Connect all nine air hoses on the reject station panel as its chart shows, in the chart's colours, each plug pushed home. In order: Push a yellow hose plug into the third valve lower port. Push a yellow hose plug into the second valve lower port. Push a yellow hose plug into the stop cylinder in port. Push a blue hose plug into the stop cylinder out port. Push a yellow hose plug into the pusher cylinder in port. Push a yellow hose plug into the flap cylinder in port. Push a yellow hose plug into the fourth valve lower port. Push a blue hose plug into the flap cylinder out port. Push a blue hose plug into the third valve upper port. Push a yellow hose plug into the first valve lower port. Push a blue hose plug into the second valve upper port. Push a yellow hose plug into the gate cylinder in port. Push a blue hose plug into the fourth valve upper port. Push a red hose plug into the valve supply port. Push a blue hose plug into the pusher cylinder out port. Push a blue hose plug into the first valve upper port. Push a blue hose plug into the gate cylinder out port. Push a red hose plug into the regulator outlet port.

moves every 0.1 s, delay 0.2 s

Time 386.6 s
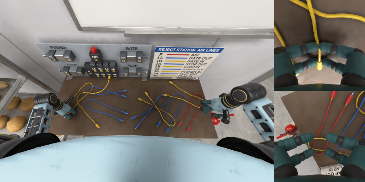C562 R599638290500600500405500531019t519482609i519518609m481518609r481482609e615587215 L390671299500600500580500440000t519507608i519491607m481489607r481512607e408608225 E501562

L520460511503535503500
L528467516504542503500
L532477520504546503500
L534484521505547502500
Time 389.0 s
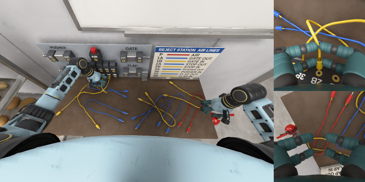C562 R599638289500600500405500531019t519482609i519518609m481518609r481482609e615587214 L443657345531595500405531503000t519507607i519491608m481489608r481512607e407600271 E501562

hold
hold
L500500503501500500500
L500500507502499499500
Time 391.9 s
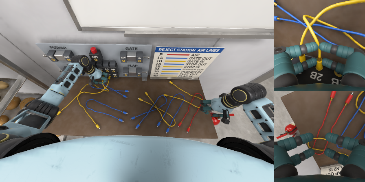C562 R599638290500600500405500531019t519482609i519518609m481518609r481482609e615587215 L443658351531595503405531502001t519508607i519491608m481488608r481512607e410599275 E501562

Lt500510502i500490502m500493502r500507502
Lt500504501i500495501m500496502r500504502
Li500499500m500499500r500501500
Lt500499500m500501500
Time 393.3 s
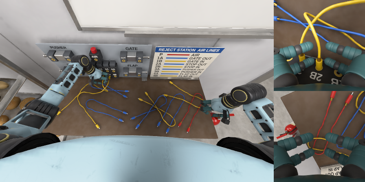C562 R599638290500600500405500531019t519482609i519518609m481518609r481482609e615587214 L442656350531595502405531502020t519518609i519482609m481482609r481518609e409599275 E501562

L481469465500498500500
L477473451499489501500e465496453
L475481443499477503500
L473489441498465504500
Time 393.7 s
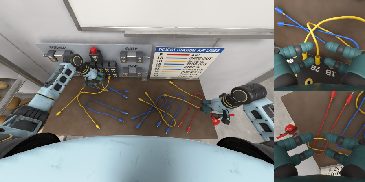C562 R599638289500600500405500531019t519482609i519518609m481518609r481482609e615587214 L436647339530595505405530495020t519518609i519482609m481482609r481518609e400598265 E501562

L470494445497457505500
L466498452496453504500e480486443
L462500460495452504500e489490451
L459501469495452504500e497496459
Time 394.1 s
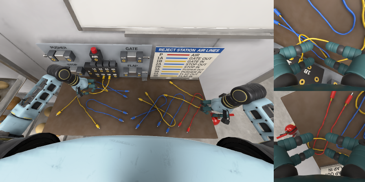C562 R599638290500600500405500531019t519482609i519518609m481518609r481482609e615587215 L425645321519597515418525449020t519518609i519482609m481482609r481518609e389593243 E501562

L456502475494451504500
L455503479494451503500
L454504481493450503500
L454504483493451502500
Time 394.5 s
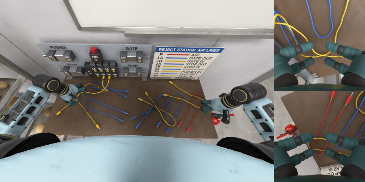C562 R599638290500600500405500531019t519482609i519518609m481518609r481482609e615587215 L410645313507598517458518411020t519518609i519482609m481482609r481518609e389592230 E501562

L454504483493450501500
L453505483493451500500
L452507482493450499500
L450512480493451499500
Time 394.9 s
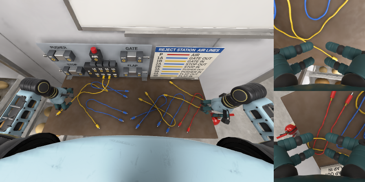C562 R599638290500600500405500531019t519482609i519518609m481518609r481482609e615587215 L396646308500599511508511401020t519518609i519482609m481482609r481518609e392595226 E501562

L450517478494451498500
L453526476495455498500
L459532476496461498500
L469531479497473499500
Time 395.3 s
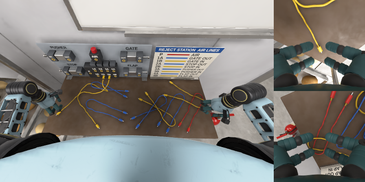C562 R599638290500600500405500531019t519482609i519518609m481518609r481482609e615587215 L378653300499600502565502424020t519518609i519482609m481482609r481518609e396599225 E501562

L479526483498484500500
L488516490
hold
hold
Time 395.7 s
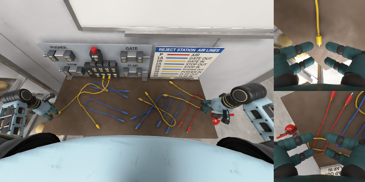C562 R599638290500600500405500531019t519482609i519518609m481518609r481482609e615587215 L370661295500600500578500438020t519518609i519482609m481482609r481518609e399601224 E501562

L500500499
hold
L501501500
L506504507500499500500
L512510514500498500500
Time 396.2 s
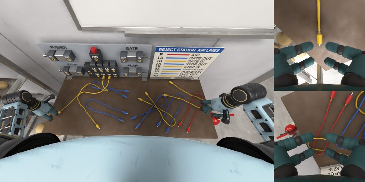C562 R599638290500600500405500531019t519482609i519518609m481518609r481482609e615587215 L370662295500600500578500438020t519518609i519482609m481482609r481518609e399601224 E501562

L515519519501497500500
L515526518501496500500
L510529512
L506526506
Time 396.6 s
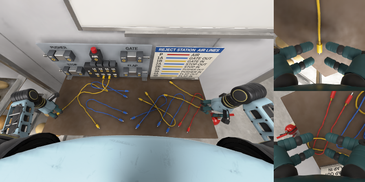C562 R599638290500600500405500531019t519482609i519518609m481518609r481482609e615587215 L375669301500600500581500441020t519518609i519482609m481482609r481518609e400604229 E501562

L502517501
L501508500
L500505499t500496501i500504501m500504501r500496501
Lt500496501
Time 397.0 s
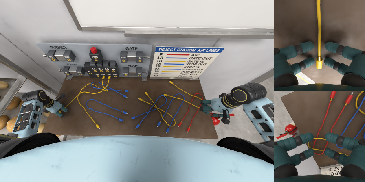C562 R599638290500600500405500531019t519482609i519518609m481518609r481482609e615587216 L375673303499600501581501442019t519517608i519482608m481483608r481517608e401605232 E501562

Lt500496501i500504501m500504501r500496501
Lt500496501i500504501m500504501r500496501
Lt500496501i500504501m500499501r500501501
Lt500496501i500504501
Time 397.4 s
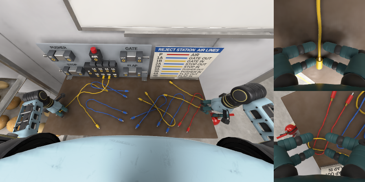C562 R599638290500600500405500531019t519482609i519518609m481518609r481482609e615587215 L375673303499600501581501442008t519512608i519487608m481487608r481513608e401605232 E501562

Lt500496501i500504501
Lt500496501i500504501
Lt500496501i500504501
Lt500500501i500501500m500500501r500500501
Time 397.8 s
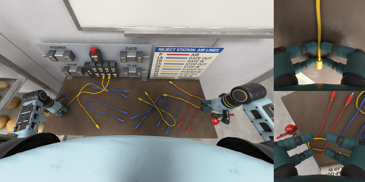C562 R599638290500600500405500531019t519482609i519518609m481518609r481482609e615587215 L375673303499600501581501442000t518507609i519491609m481486608r481514608e401605232 E501562

Lt500496496i500508494m500508495r500492495
Lt500491492i500514488m500515489r500485489
Lt500488490i500518484m500519485r500482485
Lt500489491m500517486
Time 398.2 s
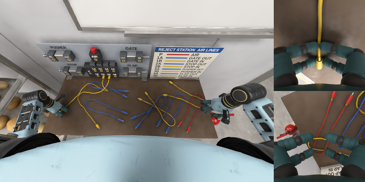C562 R599638290500600500405500531019t519482609i519518609m481518609r481482609e615587215 L376673303500600501581501442000t518506607i519492607m481488607r481512607e401605232 E501562

Li500516486r500484487
hold
hold
hold
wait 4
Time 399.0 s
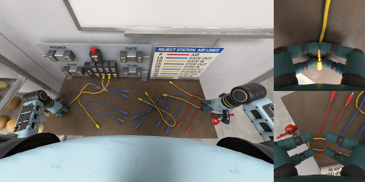C562 R599638290500600500405500531019t519482609i519518609m481518609r481482609e615587215 L376674303499600501581501442000t519506607i519493607m481489607r481512607e401605232 E501562

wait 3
L499494499
L499484499500502499500
L499472501501512500500
L500466503501524502500m500516487
L500465507502535503500
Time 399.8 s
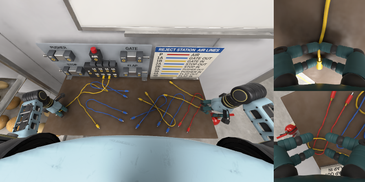C562 R599638290500600500405500531019t519482609i519518609m481518609r481482609e615587215 L376671302500600501580501441000t519506607i519493607m481489607r481512607e401604230 E501562

L500468512503542503500
L500473515504546502500
L500478518505547502500
L501481519505547501500
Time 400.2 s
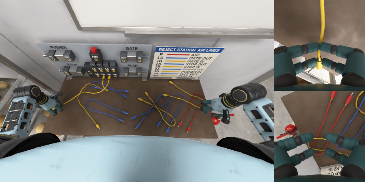C562 R599638290500600500405500531019t519482609i519518609m481518609r481482609e615587215 L376659306497600504549505413000t519506607i519493607m481489607r481512607e394598229 E501562

L501483520505547500500
L501485520505547500500
L501486521506547499500
L501488522506547498500
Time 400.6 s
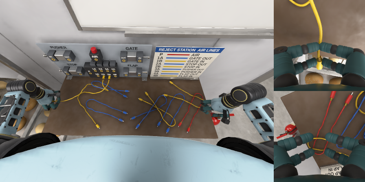C562 R599638290500600500405500531019t519482609i519518609m481518609r481482609e615587215 L376653312500599511495511401000t519506607i519493607m481489607r481512607e389592232 E501562

L501489523505548497500
L501491523505548497500
L501492524505547497500
L501495525504547496500
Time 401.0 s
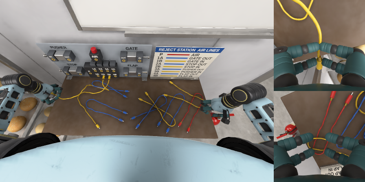C562 R599638290500600500405500531019t519482609i519518609m481518609r481482609e615587215 L377648322511598514437518425000t519506607i519493607m481489607r481512607e385588239 E501562

L501497527503547496500
L501501530503547496500
L502504533502544496500
L502509536502534497500
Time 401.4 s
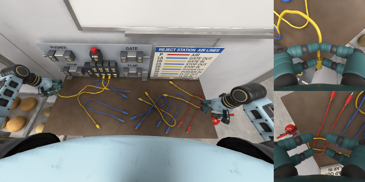C562 R599638290500600500405500531019t519482609i519518609m481518609r481482609e615587215 L377647329522597509410524464000t519506607i519494607m481489607r481511607e386586253 E501562

L502512538501522498500
L502513534501511500500
L502511527
L502506516
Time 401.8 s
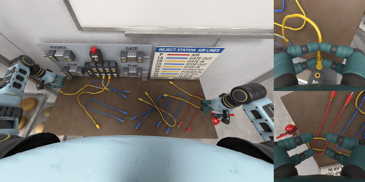C562 R599638290500600500405500531019t519482609i519518609m481518609r481482609e615587214 L378651342529596501404529500000t519506607i519494607m481489607r481511607e395584275 E501562

L501503507
L500501501500500501500
hold
hold
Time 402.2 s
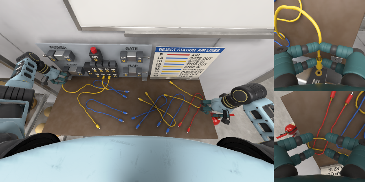C562 R599638289500600500405500531019t519482609i519518609m481518609r481482609e615587214 L378653347528596500404528503000t519506607i519494607m481489607r481511607e399581282 E501562

hold
L501499499
hold
hold
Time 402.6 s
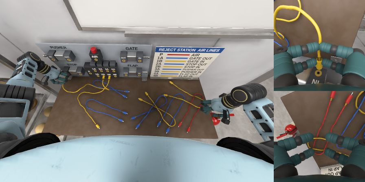C562 R599638290500600500405500531019t519482609i519518609m481518609r481482609e615587214 L378653347528596500404528503000t519506607i519494607m481489607r481511607e400581283 E501562

L501499501502502500500
L501498504503504500500
L501498506
L501498507
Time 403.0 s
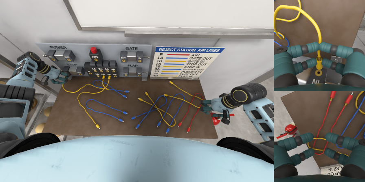C562 R599638290500600500405500531019t519482609i519518609m481518609r481482609e615587214 L378653348528596501404528506000t519506607i519494607m481489607r481511607e400581283 E501562

L501499505e516479525
L501499503e516477524
Le511483517
hold
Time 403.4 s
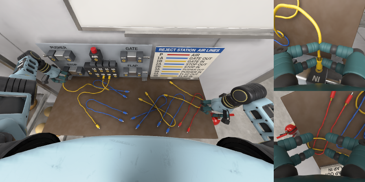C562 R599639289500600500405500531019t519482609i519518609m481518609r481482609e615587214 L378654350528596502404528507000t519506607i519494607m481489607r481511607e404575290 E501562

hold
hold
hold
hold
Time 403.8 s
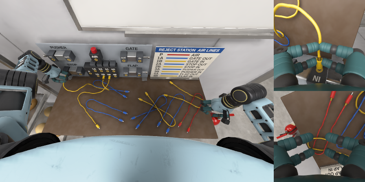C562 R599638289500600500405500531019t519482609i519518609m481518609r481482609e615587214 L378653350528596502404528507000t519506607i519494607m481489607r481511607e406573292 E501562

L498501497501500503500e486525476
L499500491501500508500e473543450
L500499486502500519500
L502498485504499525500
L504498490504499521500
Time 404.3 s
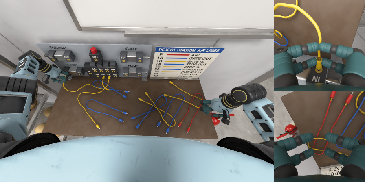C562 R599639289500600500405500531019t519482609i519518609m481518609r481482609e615587214 L377654349522598502403522507000t519506607i519494607m481488607r481511607e398584279 E501562

hold
hold
L501500500
hold
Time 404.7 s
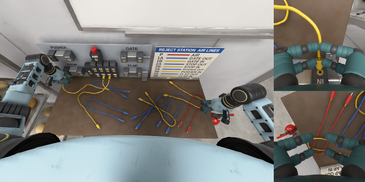C562 R599638290500600500405500531019t519482609i519518609m481518609r481482609e615587215 L378653347500600506400499506000t519506607i519494607m481488607r481511607e394588270 E501562

hold
hold
hold
hold
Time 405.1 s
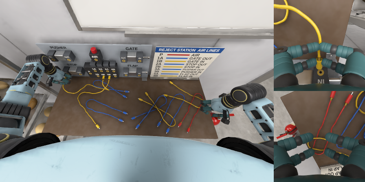C562 R599638290500600500405500531019t519482609i519518609m481518609r481482609e615587214 L378654347500600506400500506000t519506607i519494607m481488607r481511607e394588269 E501562

hold
L499500504499499500500
L499500507
L499499509499499500500
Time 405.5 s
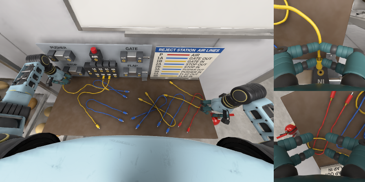C562 R599638290500600500405500531019t519482609i519518609m481518609r481482609e615587215 L378654347500600505400500506000t519506607i519494607m481488607r481511607e394588270 E501562

L500499509
L500499508
L500499506
L501500506
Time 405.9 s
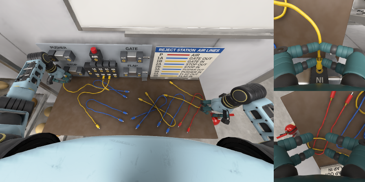C562 R599638290500600500405500531019t519482609i519518609m481518609r481482609e615587214 L377654350500600504400500505000t519506607i519494607m481488607r481511607e397587275 E501562

L501500507
L501500508
L501500509
L501500511
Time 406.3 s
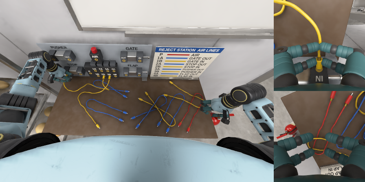C562 R599638290500600500405500531019t519482609i519518609m481518609r481482609e615587216 L377654353500600504400500505000t519506607i519494607m481488607r481511607e399586279 E501562

L501500512
hold
hold
hold
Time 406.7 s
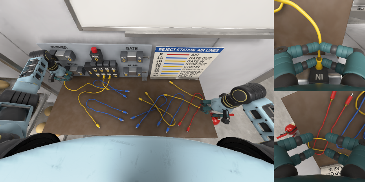C562 R599638290500600501405500531019t519482609i519518609m481518609r481482609e615587216 L377654355500600505400500505000t519506607i519494607m481488607r481511606e400586282 E501562

hold
L501501507499500500500
hold
hold
L501500504
